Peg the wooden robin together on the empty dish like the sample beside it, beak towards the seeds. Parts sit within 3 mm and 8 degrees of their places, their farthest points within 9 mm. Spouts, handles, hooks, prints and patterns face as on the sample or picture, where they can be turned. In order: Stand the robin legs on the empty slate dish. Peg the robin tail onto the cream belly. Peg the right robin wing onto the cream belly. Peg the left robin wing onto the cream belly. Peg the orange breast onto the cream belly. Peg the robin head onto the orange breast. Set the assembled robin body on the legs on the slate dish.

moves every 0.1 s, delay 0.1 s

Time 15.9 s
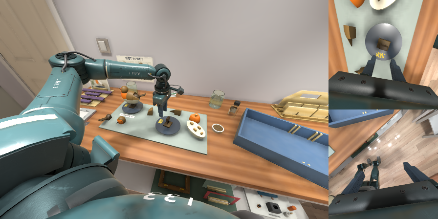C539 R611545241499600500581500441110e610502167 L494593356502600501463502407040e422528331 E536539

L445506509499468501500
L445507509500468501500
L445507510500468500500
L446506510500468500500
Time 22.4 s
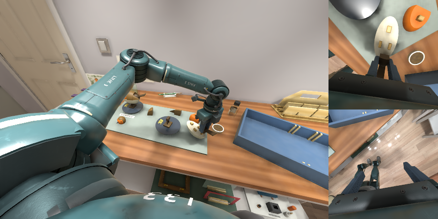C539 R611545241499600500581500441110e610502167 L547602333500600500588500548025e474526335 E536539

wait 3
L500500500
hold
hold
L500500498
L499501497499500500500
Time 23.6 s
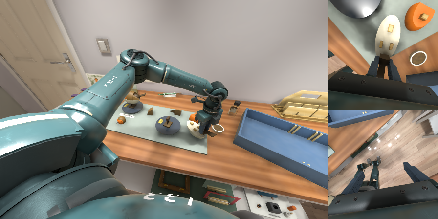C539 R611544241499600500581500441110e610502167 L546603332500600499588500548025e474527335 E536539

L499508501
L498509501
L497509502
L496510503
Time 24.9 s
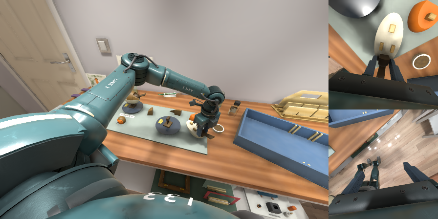C539 R611544241499600500581500441110e610502167 L546607332501600499588500548035e474529335 E536539

hold
L500491500
L499482501500499500517
L491474507500497500500
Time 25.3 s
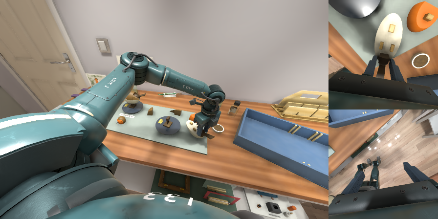C539 R611544241499600500581500441110e610502167 L546605332501600499587500548035e473528335 E536539

L481472514500495500500
L470479523500489500500
L461489528500483500500
L457496531500480501500
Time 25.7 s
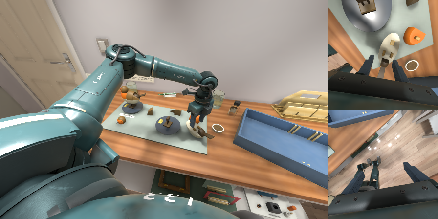C539 R611544241499600500581500441110e610502167 L536595340501600499581500559052e464523336 E536539

L457498532500480501500
L458499532500479501500
L458499532500479500500
L458499532501480500500
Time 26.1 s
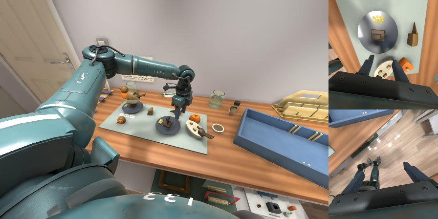C539 R611544241499600500581500441110e610502167 L517594354501600499559500581052e447524336 E536539

L457499532501480501500e470501494
L457499531500479501500e475500494
L458499531500479500500
L458499532501480500500
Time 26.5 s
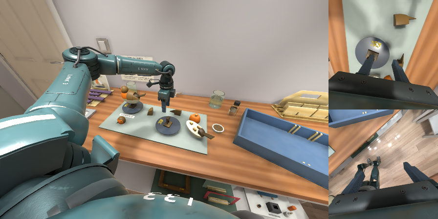C539 R611544241499600500581500441110e610502167 L499593368501600500531500595052e434525334 E536539

L458501532501481501500
L462508529500485501500
L467516524500490501500
L480519515500495500500
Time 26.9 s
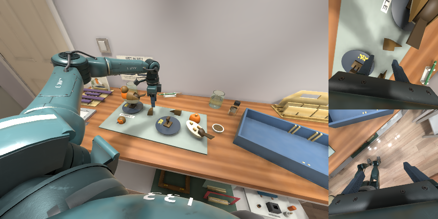C539 R611545241499600500581500441110e610502167 L482595381500600500506500600052e426528332 E536539

L492518505
L500511501
L501504500501500501500
L501500500
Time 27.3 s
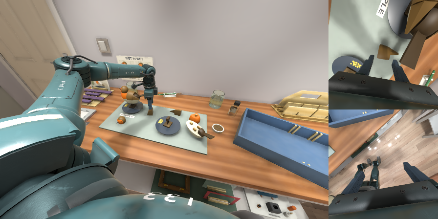C539 R611545241499600500581500441110e610502167 L478602384500600500503500600052e425531332 E536539

L500500500500500500500
L500500500
hold
hold
L500508500
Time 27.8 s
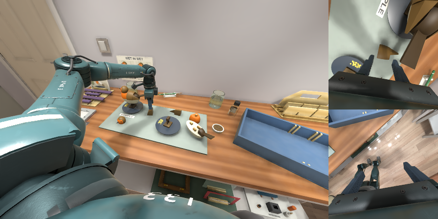C539 R611545241499600500581500441110e610502167 L478602384500600500503500600052e425531332 E536539

L500516501
L499518501
L499514501500500500476
L500509500
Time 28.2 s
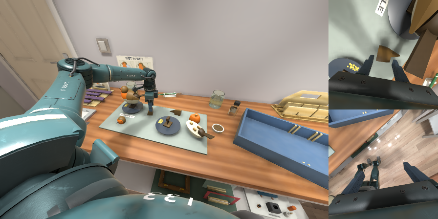C539 R611545241499600500581500441110e610502167 L478607384500600500503500600052e426532333 E536539

L500504500
hold
hold
L500494500
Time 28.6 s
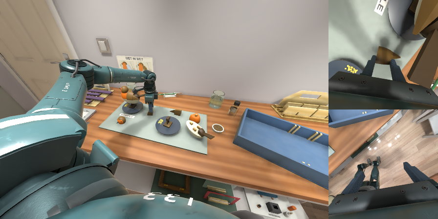C539 R611545241499600500581500441110e610502167 L478609384500600500503500600040e427533333 E536539

L501485499e498491498
L506473497500503500500
L512466493500509500500
L524469485500524500500
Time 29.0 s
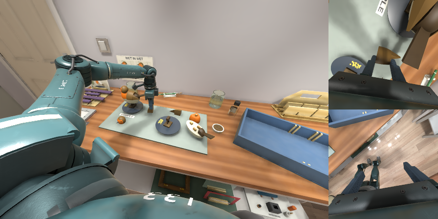C539 R611544241499600500581500441110e610502167 L480601383500600500506500600040e426530332 E536539

L534477479500538500500
L540485477499546500500
L540489476499549500500
L539490476500549500500e521492505
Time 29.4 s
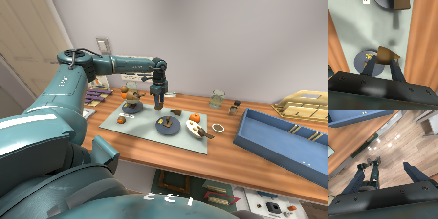C539 R611544241499600500581500441110e610502167 L494591374500600500560500580040e430526333 E536539

L539490476500549500500e524491505
L539490477500549500500
L539490476500549500500
L539490477500550500500
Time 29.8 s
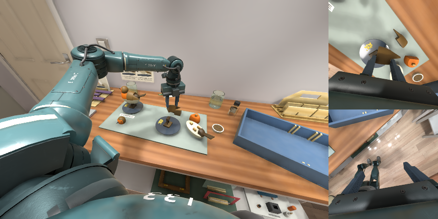C539 R611545241499600500581500441110e610502167 L511587363500600501598500518040e440524335 E536539

L539490477500550500500
L539490477499549501500
L539490476500548500500e533493499
L541493475500546500500
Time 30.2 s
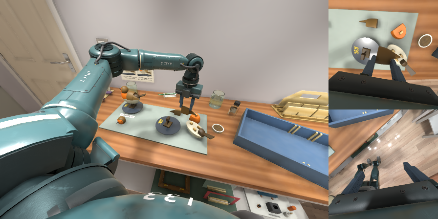C539 R611545241499600500581500441110e610502167 L528583353500600500585500447040e453523337 E536539

L540498476500541500500
L530516482500526500500
L517532490500511500500
L507532496
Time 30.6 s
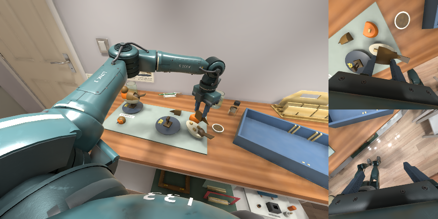C539 R611545241499600500581500441110e610502167 L543586344500600500549500413040e467522336 E536539

L502523499
L500512500
hold
hold
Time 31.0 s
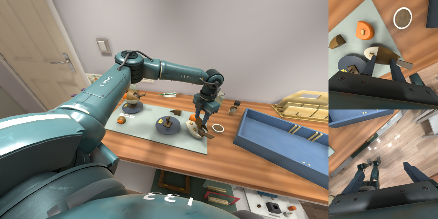C539 R611545241499600500581500441110e610502167 L544595343500600500548500412040e470527336 E536539

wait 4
L499501498500500499500
L498501495499500499500
L498501495
L499502497
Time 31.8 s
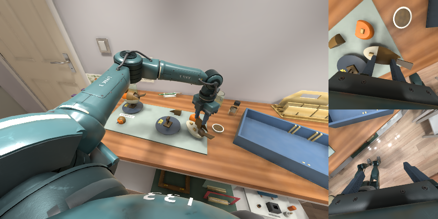C539 R611545241499600500581500441110e610502167 L543595342501600500549499413040e469528336 E536539

L500504498
L500506499
L500507500
L500508500500500499500
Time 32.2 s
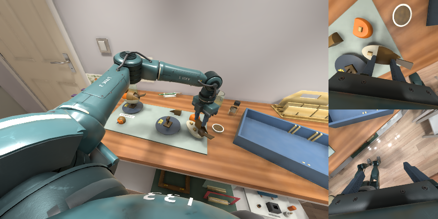C539 R611545241499600500581500441110e610502167 L543597341501600499549499413040e469528336 E536539

L499510500
L498510500
L499508500
hold
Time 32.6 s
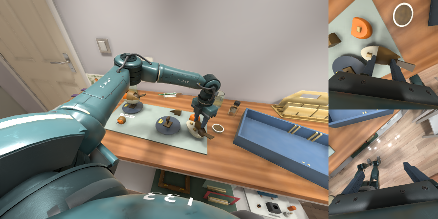C539 R612545241499600500581500441110e610502167 L543599342502600500549499413040e468530337 E536539

hold
L499502500
L500500500500500500510
hold
hold
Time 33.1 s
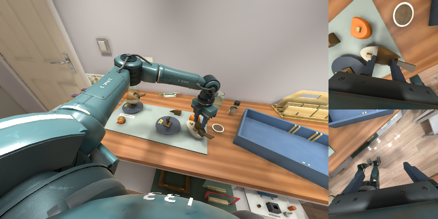C539 R611545241499600500581500441110e610502167 L543600342502600500549499413040e468530337 E536539

hold
hold
hold
L500491500
L499483502500502500506
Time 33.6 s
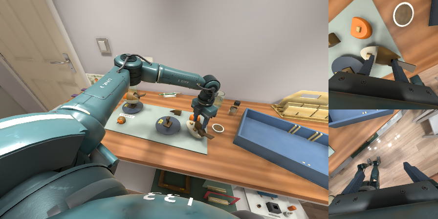C539 R611545241499600500581500441110e610502167 L543600342502600500549499413050e468530337 E536539

L494480510500512500500
L489483520500523500500
L487491525500535500500
L487500525500544500500
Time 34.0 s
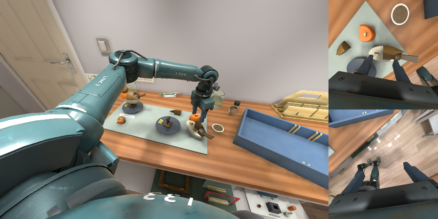C539 R611545241499600500581500441110e610502167 L540592347502600499526499403056e465528337 E536539

L487505525500547500500
L487506524500548500500e494504501
L486506524501548500500
L487505524501548500500
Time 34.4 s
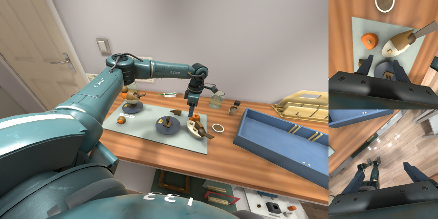C539 R611545241499600500581500441110e610502167 L534594358502600498458499409056e462530337 E536539

L487507524501548501500
L487507525501548501500
L487507525500548501500
L487506525501548500500
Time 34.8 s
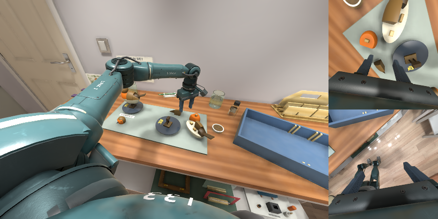C539 R611545241499600500581500441110e610502167 L529596369501600498409500459056e460533338 E536539

L487507524501549500500
L487508524501546500500
L489510521501533501500
L492510516501519501500
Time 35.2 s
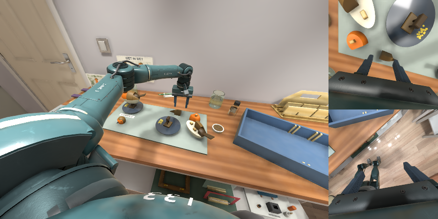C539 R611545241499600500581500441110e610502167 L523600379501600499403501526056e460537338 E536539

L496506508500508500500
L498502502500502500500
hold
hold
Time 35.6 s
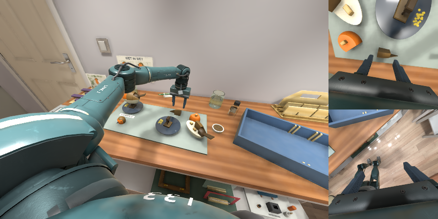C539 R611545241499600500581500441110e610502167 L521602382500600500407500537056e461538338 E536539

hold
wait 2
L500507500
L500515500
L500518500
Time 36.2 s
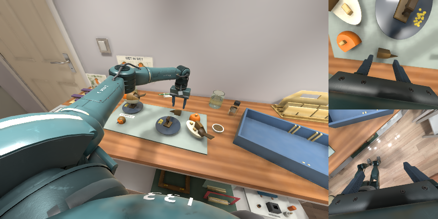C539 R611545241499600500581500441110e610502167 L521604382500600500407500536056e461539338 E536539

L500515500500500500472
L500509499
hold
L500501500
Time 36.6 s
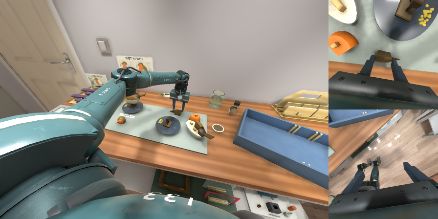C539 R611545241499600500581500441110e610502167 L521609382500600500407500536042e462542338 E536539

hold
hold
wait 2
L501494497500496500500
L503486493500490500500
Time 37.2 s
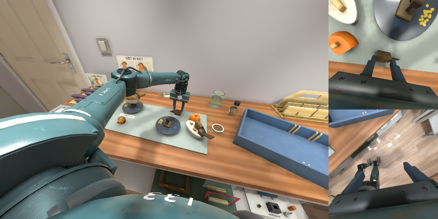C539 R611545241499600500581500441110e610502167 L521609382500600500407500535040e462542338 E536539

Re500500500 L506479485500474500500e494485500
L508477477500459500500e493483500
L509479474500451500500e492485499
L509481473500449499500e495486500
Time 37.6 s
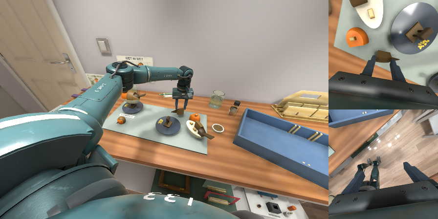C539 R611545241499600500581500441110e610502167 L524600375500600500400500491040e459537338 E536539

L510483472500448499500
L510483472500448500500
L510483472500448500500
L510483472500448499500
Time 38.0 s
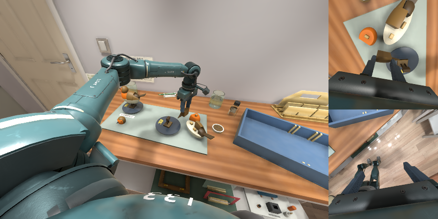C539 R611545241499600500581500441110e610502167 L528593362500600500435500424040e458531338 E536539

L510483472500448499500
L510483471500448500500
L511484469500448500500e507485497
L511488469500451500500e508486497
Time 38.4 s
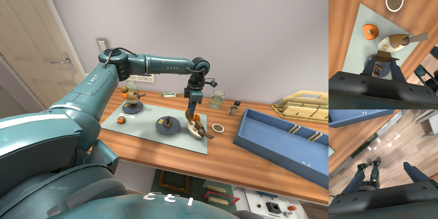C539 R611545241499600500581500441110e610502167 L532585350500600500506500400040e458526337 E536539

L509506473500466500500e507494498
L506525480500483500500e507507501
L504529489e505512502
L502523497e503511502
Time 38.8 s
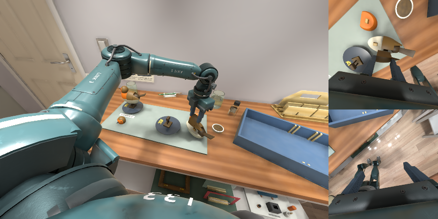C539 R611545241499600500581500441110e610502167 L536590339499600500547500412040e461524337 E536539

L500513500e500506501
Le499501500
hold
hold
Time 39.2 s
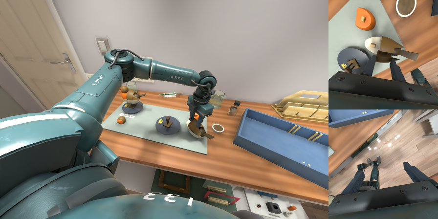C539 R611545241499600500581500441110e610502167 L536595339500600500547500412040e462527337 E536539

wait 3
L503501500
L505502499499499499500
L505502499
L503502500
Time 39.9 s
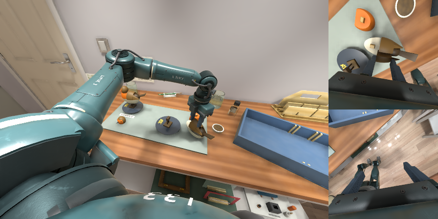C539 R611544241499600500581500441110e610502167 L537595339500600499547499412040e463527337 E536539

L502504500
L501506499
L500507499
L499508500
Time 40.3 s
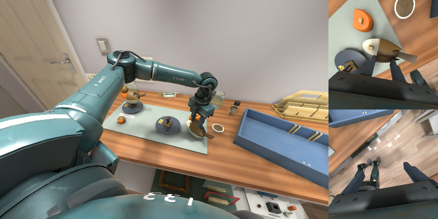C539 R611544241499600500581500441110e610502167 L538597339501600499547499412040e464528337 E536539

L499509500
L499510500499500500500
L499508500
hold
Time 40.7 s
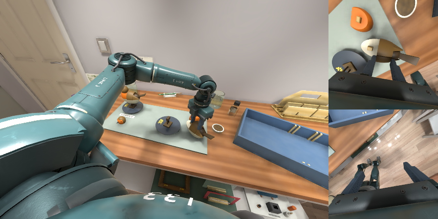C539 R612544241499600500581500441110e610502167 L538600339501600499547498412040e464529337 E536539

hold
L499502500500500500500
L500500501500500500510
hold
hold
